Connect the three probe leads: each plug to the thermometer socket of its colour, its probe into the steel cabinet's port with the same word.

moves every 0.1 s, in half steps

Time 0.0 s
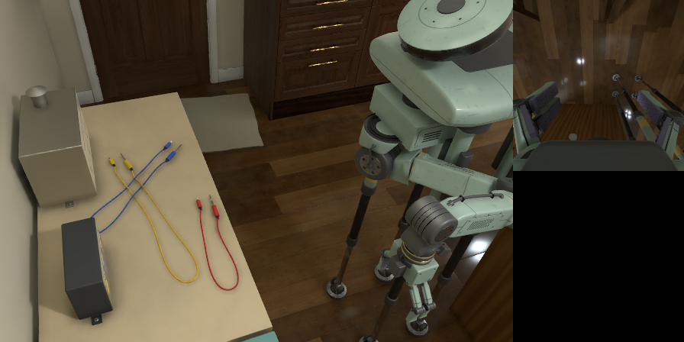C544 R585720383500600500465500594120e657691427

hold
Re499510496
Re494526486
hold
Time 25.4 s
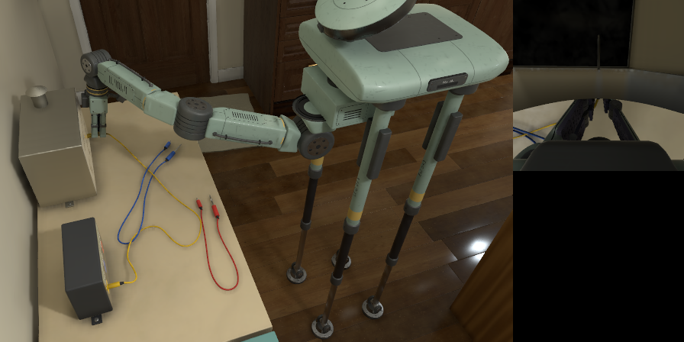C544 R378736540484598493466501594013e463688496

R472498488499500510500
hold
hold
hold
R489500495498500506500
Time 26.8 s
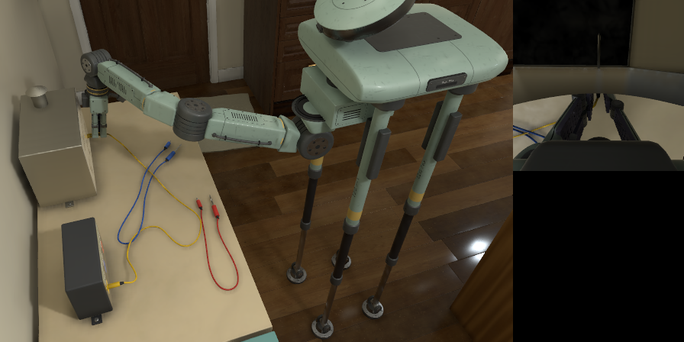C544 R378736540484598493466501594020e463688495

R500500500
R510488503
R523472507500504500500e510476486
R542460508500520500500e517466468
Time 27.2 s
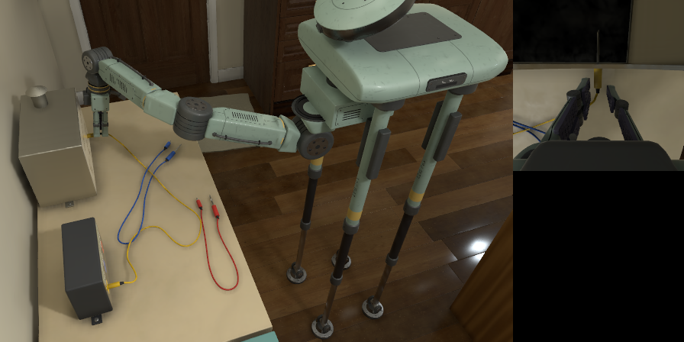C544 R380733541484598493467501595028e463686494

R556458508500538500500
R561466505501556498500
R558478502501566496500
R554488499499574496500e519502449
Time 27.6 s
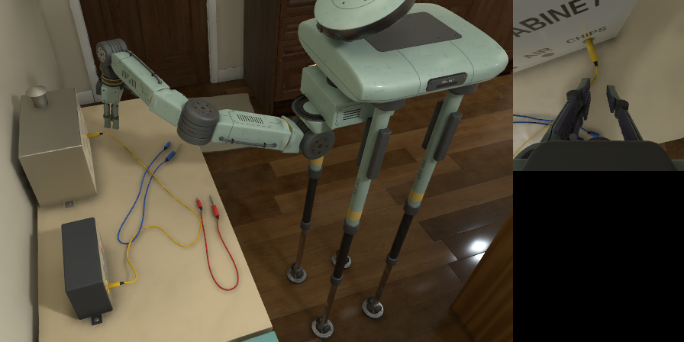C544 R393726542483599500504501600028e468682482

R551496496499574496500e519502454
R549498495499574496500e516508459
R547500495499574496500e513516460
R547502495499574496500e510518465
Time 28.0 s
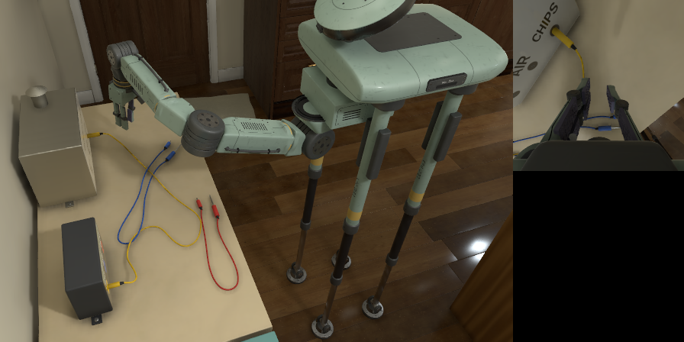C544 R403725541487599507556501583028e472683473

R545502494499572498500e508518471
R545504494499572498500e507518475
R545506494497574497500e506518479
R547508495497574497500e505520481
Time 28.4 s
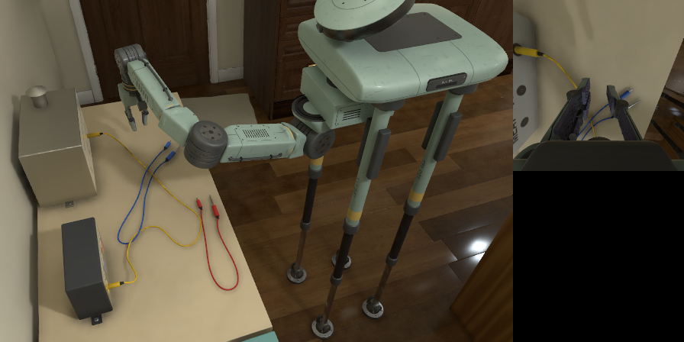C544 R413726540494599511591501541028e474687466

R550510493497574497500e506522479
R550516493499572498500e506524479
R548520493499566498500e505524481
R541524493498556499500e504522485
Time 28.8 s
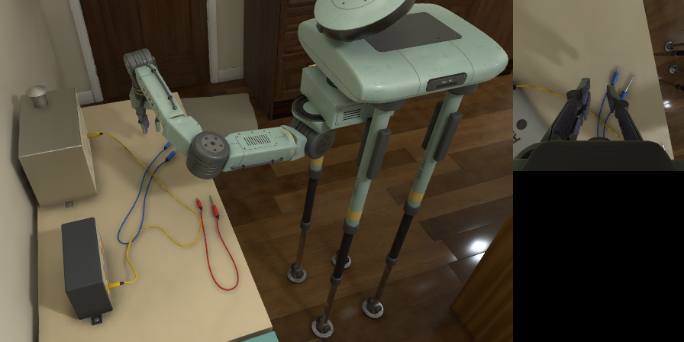C544 R424729539501599511599500489028e475692462

R530522496498540499500
R521518498498524499500
R515514498501512498500
R509512498
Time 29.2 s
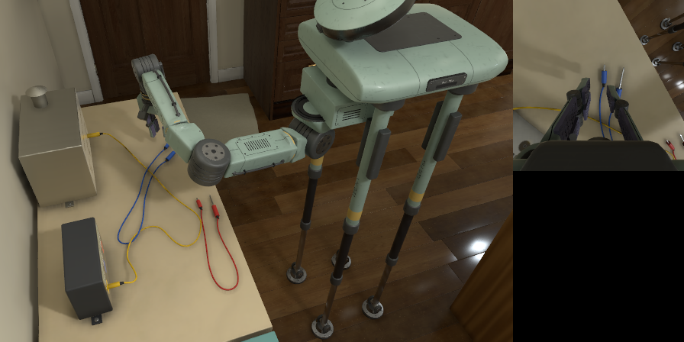C544 R429733538503599510595500468028e476696459

R504508499500500500500
R504504499
R504502499
R500502500
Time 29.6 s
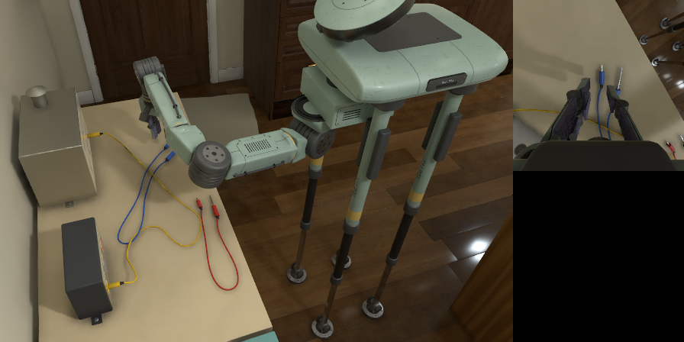C544 R430735538503599510595500468028e476696459

hold
R500500500
hold
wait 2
R502508501
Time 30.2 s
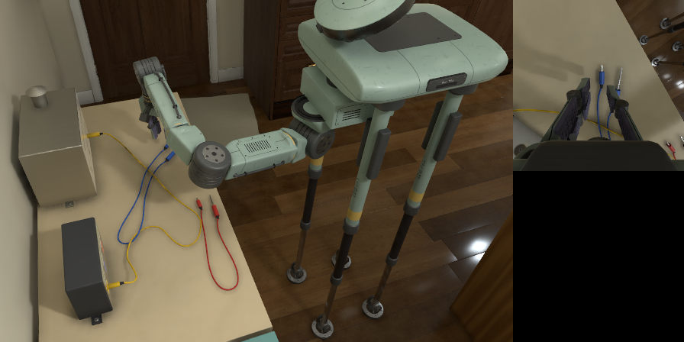C544 R430735538503599510595500468028e476697459

R504518499
R507532498
R507542496
R507542498e505516489
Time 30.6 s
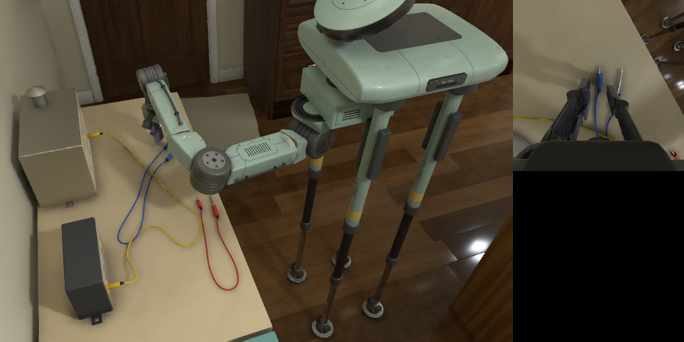C544 R432742537503599510595500468028e477700457

R504538499
R502526499
R500518500500500500472
hold
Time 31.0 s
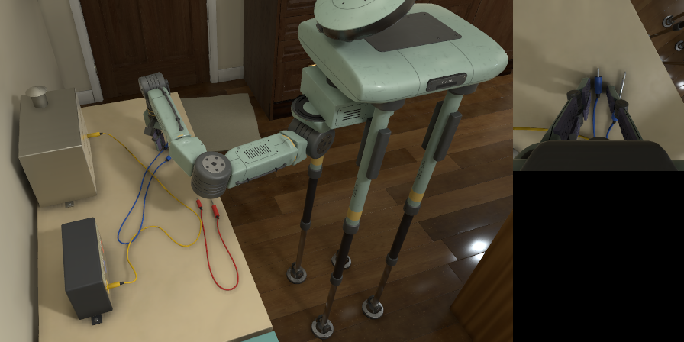C544 R432747537503599510595501468025e477703456

hold
hold
hold
hold
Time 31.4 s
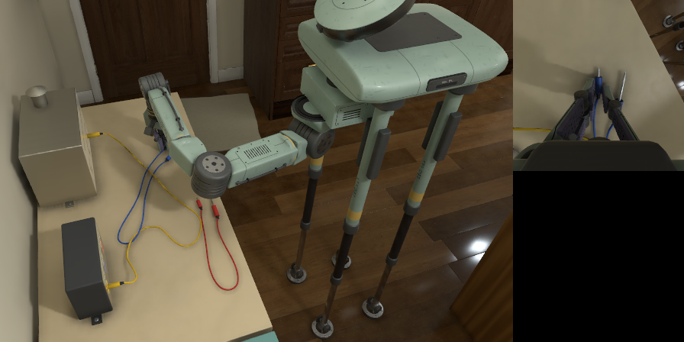C544 R432747537503599510595500468011e477703456

hold
hold
hold
hold
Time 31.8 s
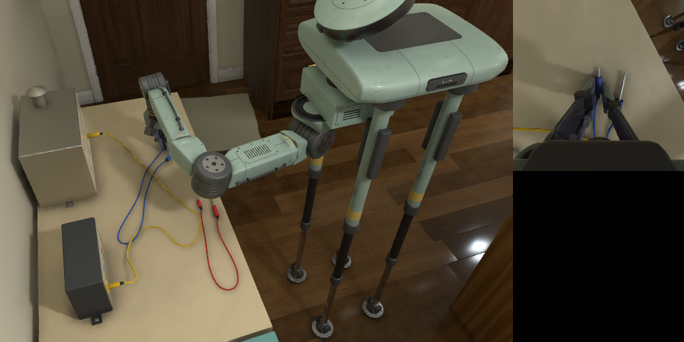C544 R432747537503599510595500468011e477703456

R501484498500498500500
R500460494500494500500
R501428484500482500500e511456497
R502408469500468500500
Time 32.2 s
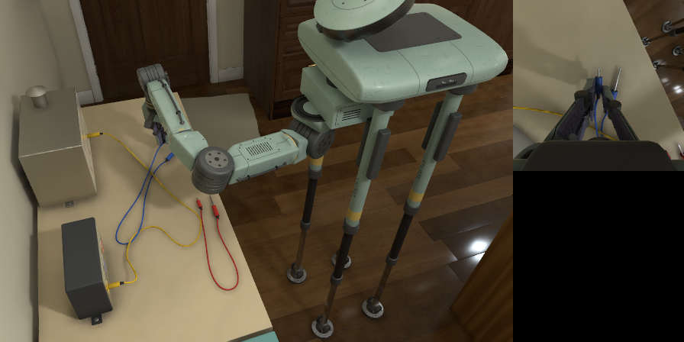C544 R432736535502599510597500478011e478698455

R502416440500458500500
R505440410501452498500e555468451
R504470389501446498500e570482437
R507490379498442499500e577494434
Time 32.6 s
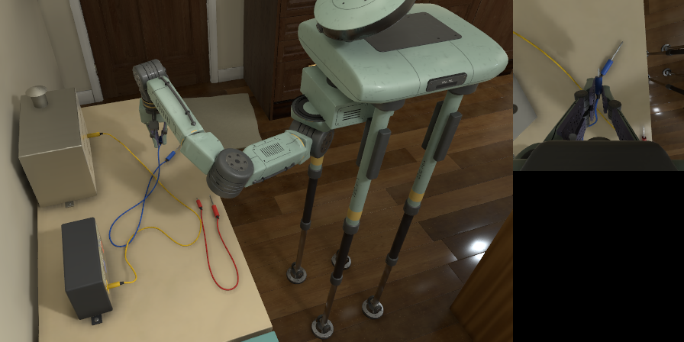C544 R433725514498599511599500516011e490691446

R508500377498438499500e579498439
R505502379500436500500e579498448
R505502379500436500500e577498455
R505502379498434499500e575496463
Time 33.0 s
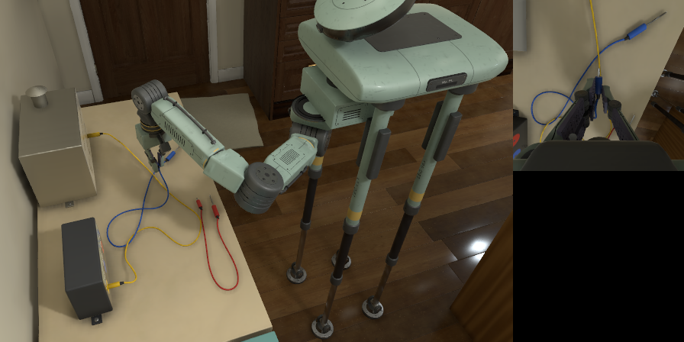C544 R435725488493599509580500560011e507691434

R506502375498432499500e571492470
R506500377500432500500e567492475
R506500375500432500500e562492480
R506502377498434499500e552494486
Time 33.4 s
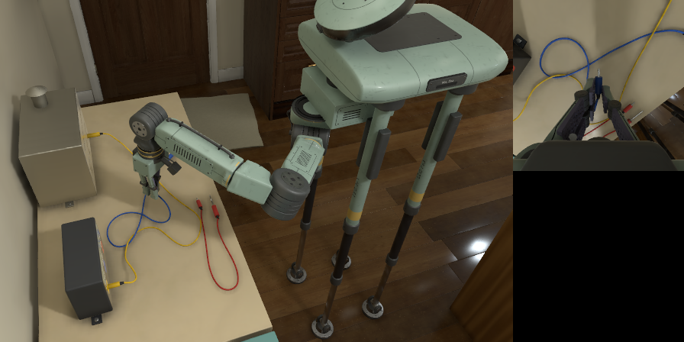C544 R436726461490599505541500591011e522690428

R508502377498436499500e544494490
R508502376498438499500e540492492
R506502375500442500500e531496494
R502506382500446500500e522500496
